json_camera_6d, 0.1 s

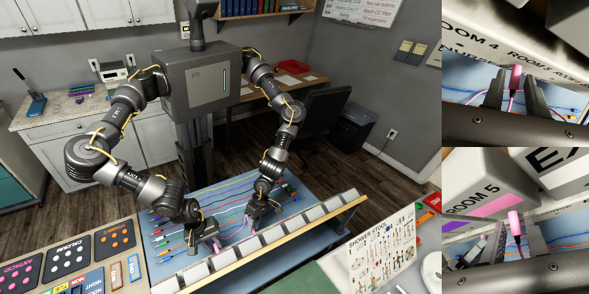R -23 350 732, 41 75 51, -90 44 8, 27. L 137 344 889, -18 94 30, -75 7 -66, 27. Base. Camera 944, -1 -77 -64
{"right": {"position": [-0.023, 0.350, 0.732], "rotation": [0.162, 0.492, -0.855, -0.895, 0.438, 0.082], "gripper": 0.027}, "left": {"position": [0.137, 0.344, 0.889], "rotation": [0.642, 0.339, -0.688, -0.746, 0.068, -0.663], "gripper": 0.027}, "base": [0.000, 0.000, 0.000]}

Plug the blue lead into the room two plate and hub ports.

{"right": {"position": [-0.037, 0.324, 0.734], "rotation": [0.162, 0.491, -0.856, -0.895, 0.438, 0.082], "gripper": 0.027}, "left": {"position": [0.130, 0.309, 0.895], "rotation": [0.656, 0.342, -0.672, -0.733, 0.078, -0.676], "gripper": 0.027}, "base": [0.000, 0.000, 0.000]}
